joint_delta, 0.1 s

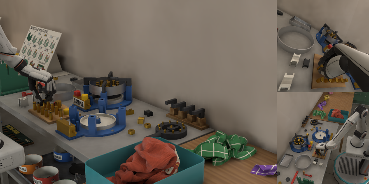R joints -48 12 122 -71 56 99, 494 283 853, 5 -2 -100, 90 -43 6, 4, tips 20 53 177, 34 79 179, 9 77 177, -14 57 86, -30 57 77. Torso joints 437. Base. Camera -455 -1437 1513, 64 70 -31, 74 -68 -1

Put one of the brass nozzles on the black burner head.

R500498500501501498496t503513496i497490496m500497499r500501497l500501498
